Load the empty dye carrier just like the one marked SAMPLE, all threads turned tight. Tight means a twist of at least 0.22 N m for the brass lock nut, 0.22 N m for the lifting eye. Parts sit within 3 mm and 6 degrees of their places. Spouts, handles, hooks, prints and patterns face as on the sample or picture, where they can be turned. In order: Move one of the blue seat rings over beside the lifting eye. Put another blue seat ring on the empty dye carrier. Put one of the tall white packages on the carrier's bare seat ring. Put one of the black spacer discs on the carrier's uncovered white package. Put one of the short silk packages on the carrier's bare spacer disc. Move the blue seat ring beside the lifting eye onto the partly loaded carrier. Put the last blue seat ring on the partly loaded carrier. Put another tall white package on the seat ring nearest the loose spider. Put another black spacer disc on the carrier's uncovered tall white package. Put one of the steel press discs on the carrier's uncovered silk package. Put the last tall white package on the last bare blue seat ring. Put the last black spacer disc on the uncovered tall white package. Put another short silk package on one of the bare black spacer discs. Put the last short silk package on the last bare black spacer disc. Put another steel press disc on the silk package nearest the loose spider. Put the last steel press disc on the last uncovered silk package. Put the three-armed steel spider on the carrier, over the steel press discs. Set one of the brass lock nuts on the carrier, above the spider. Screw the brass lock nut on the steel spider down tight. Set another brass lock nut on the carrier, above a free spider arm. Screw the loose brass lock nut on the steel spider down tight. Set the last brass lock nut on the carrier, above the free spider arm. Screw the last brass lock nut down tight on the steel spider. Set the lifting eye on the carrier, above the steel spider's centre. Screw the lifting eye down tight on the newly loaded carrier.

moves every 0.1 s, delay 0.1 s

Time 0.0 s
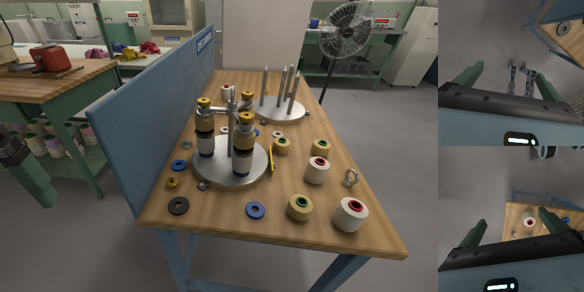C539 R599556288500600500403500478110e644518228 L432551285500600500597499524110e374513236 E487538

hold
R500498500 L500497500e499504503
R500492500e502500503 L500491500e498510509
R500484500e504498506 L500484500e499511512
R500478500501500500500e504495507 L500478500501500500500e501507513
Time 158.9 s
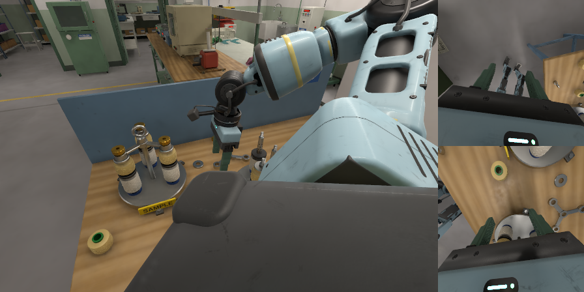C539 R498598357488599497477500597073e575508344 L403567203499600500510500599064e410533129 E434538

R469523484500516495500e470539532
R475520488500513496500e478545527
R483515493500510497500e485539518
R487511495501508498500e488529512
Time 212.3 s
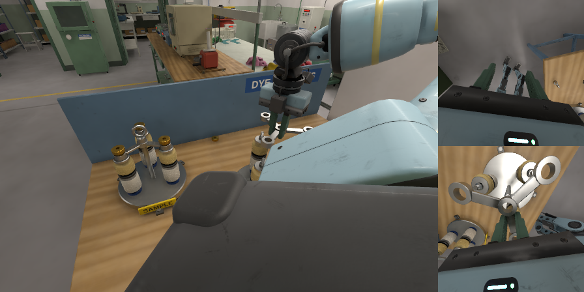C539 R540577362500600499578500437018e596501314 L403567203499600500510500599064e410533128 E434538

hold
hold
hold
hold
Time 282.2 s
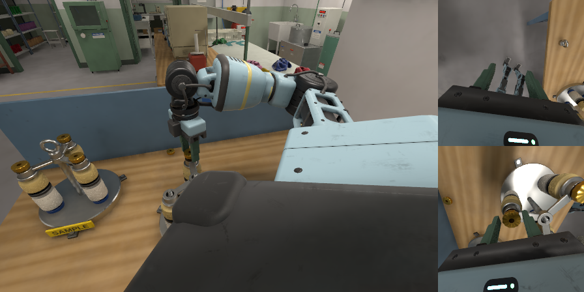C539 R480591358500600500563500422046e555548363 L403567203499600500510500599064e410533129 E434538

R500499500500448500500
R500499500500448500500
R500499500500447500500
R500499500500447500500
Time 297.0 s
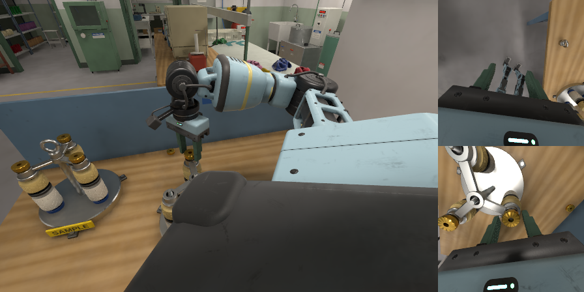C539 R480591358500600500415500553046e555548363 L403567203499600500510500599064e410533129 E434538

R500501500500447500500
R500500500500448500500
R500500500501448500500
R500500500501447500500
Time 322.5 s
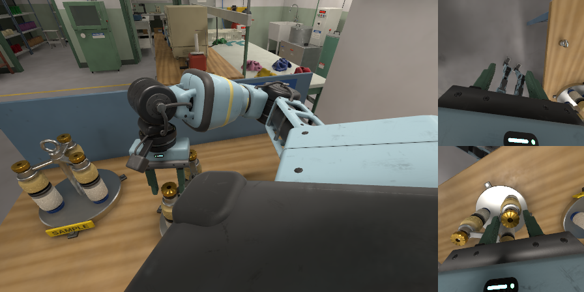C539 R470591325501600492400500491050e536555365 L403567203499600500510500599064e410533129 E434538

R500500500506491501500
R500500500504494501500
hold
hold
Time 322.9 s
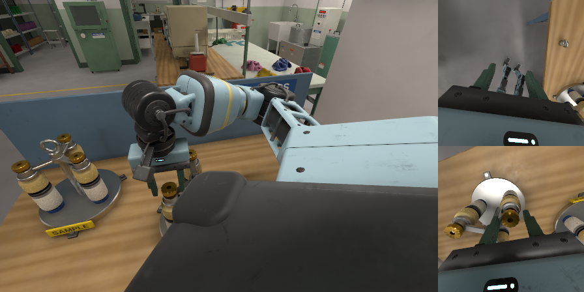C539 R470591325500600500402500479050e533556365 L403567203499600500510500599064e410533129 E434538

R500500500500512500460e502496501
R500500500499525500460
R500500500499538500460
R499500500500548500465
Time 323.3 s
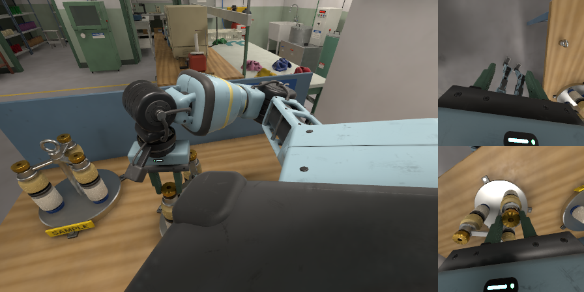C539 R471591325500600500400500503035e533554365 L403567203499600500510500599064e410533129 E434538

R499500500500552500500
R498500500500552500500
R498500500500553501500
R498500500500553501500
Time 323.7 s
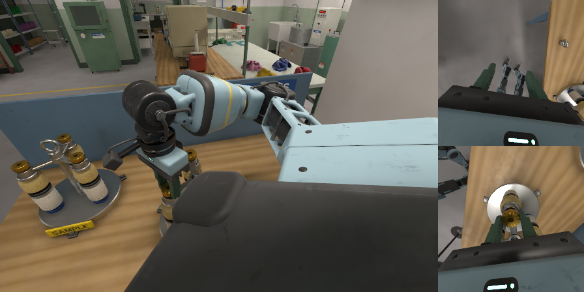C539 R471591325501600500429500571035e533555365 L403567203499600500510500599064e410533129 E434538

R498500500500553501500e501497500
R498500500500553501500
R497500501500553501500
R497500501500552501500
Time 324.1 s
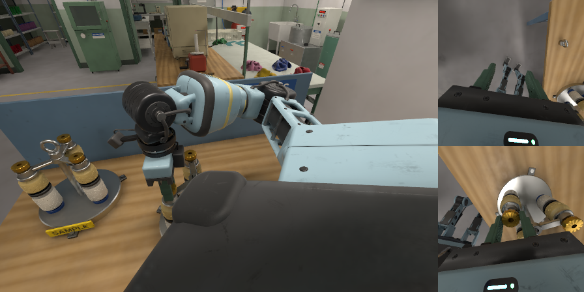C539 R471591325500600500500500600035e533554365 L403567203499600500510500599064e410533129 E434538

R497500501500553501500
R497500501500553501500
R497500501500553501500e502497501
R498500502500553501500
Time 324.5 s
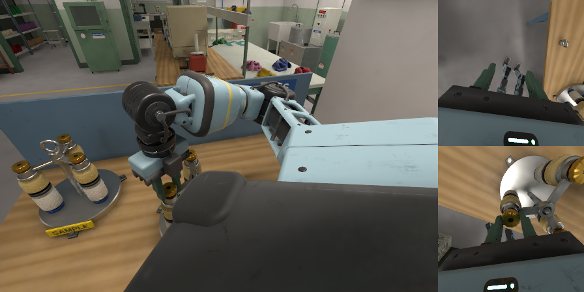C539 R471591325500600500570500572035e533555365 L403567203499600500510500599064e410533129 E434538

R498500502500553501500
R498500502500553500500
R498500502500553500500
R498500502500551501500
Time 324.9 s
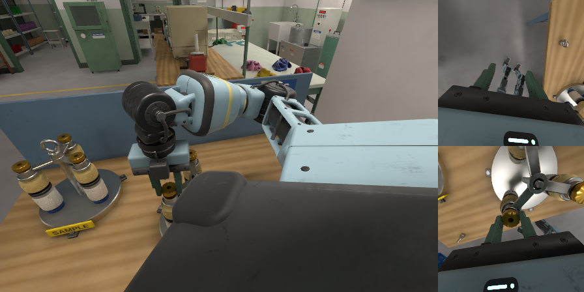C539 R471591325500600500600500502035e533554365 L403567203499600500510500599064e410533129 E434538

R498500502500543500500
R499500502500531500511e501497500
R499500502501507501500
R499500501500482500500
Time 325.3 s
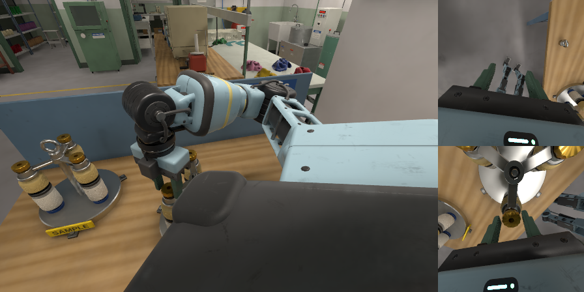C539 R470591325500600500587500451046e533554365 L403567203499600500510500599064e410533129 E434538

R500501499500463499500
R500500499500453500500
R500499500500449500500
R500498500500449500500
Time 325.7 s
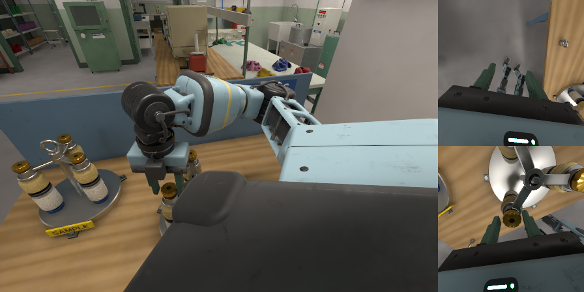C539 R470591325500600500600500505046e533554365 L403567203499600500510500599064e410533129 E434538

R499499500500449500500e500498501
R499499500500448500500
R499499500500448501500
R500500500500448501500
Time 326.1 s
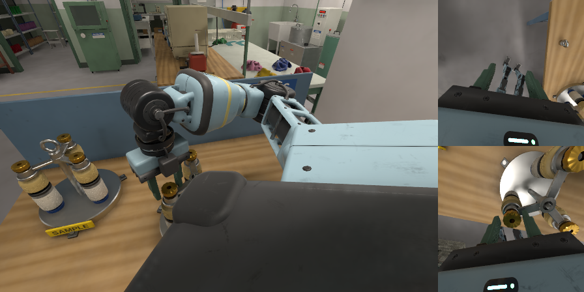C539 R470590325500600500569500573046e533554365 L403567203499600500510500599064e410533129 E434538

R500500500501448500500
R500500500501448500500
R500500500500448500500e501498500
R500500500500449500500
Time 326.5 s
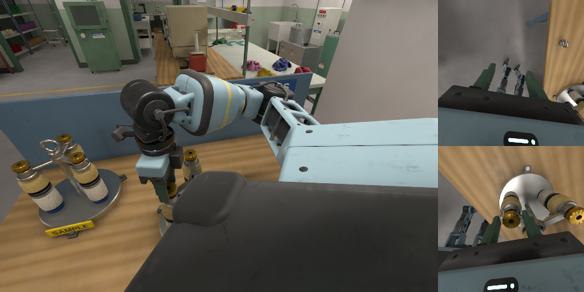C539 R470590325500600500499500600046e533555365 L403567203499600500510500599064e410533129 E434538

R500500500500449500500
R500501500500448500500
R500500500500448500500
R500500500500448500500
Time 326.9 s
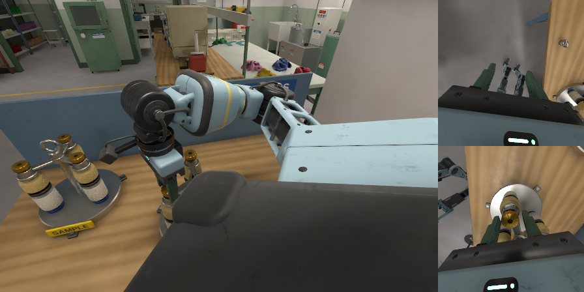C539 R470591325500600500430500571046e533555365 L403567203499600500510500599064e410533129 E434538

R500500500500448500500e500498500
R500500500500448500500
R500499500501449500500
R500500500501449500500
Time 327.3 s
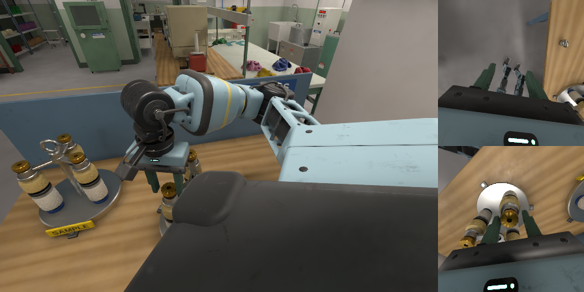C539 R470591325500600500400500503046e533555365 L403567203499600500510500599064e410533129 E434538

R500500500500448500500
R500500500500449500500
R500500500500458500500
R500500500500470500460
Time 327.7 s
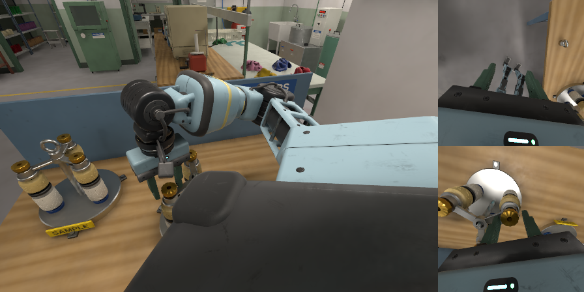C539 R470590325500600500425500434046e533556365 L403567203499600500510500599064e410533129 E434538

R500500500500494500460
R500500500500518500460e500496500
R500500498499536500465
R499500498499547500500
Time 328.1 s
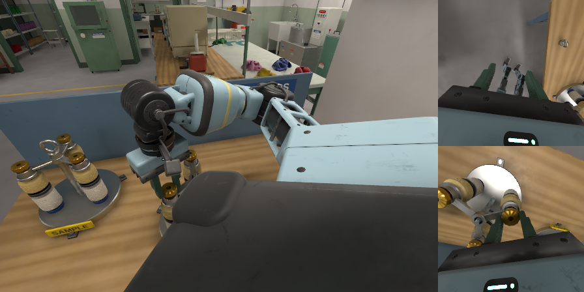C539 R470590325500600500424500436035e532555365 L403567203499600500510500599064e410533128 E434538

R499500498499552500500
R499500498500553501500
R498500498500553501500
R498500497499553501500
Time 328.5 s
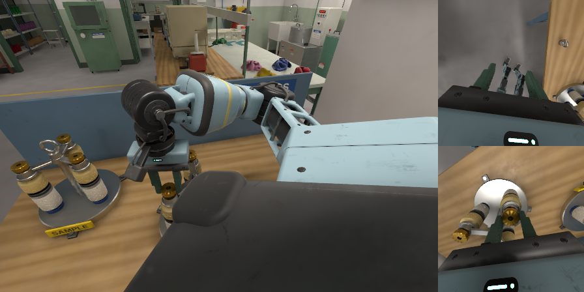C539 R470591326500600501400500504035e533555365 L403567203499600500510500599064e410533128 E434538

R497500497499553501500e499497500
R496500498499553501500
R496501499500553501500
R496501499500553501500
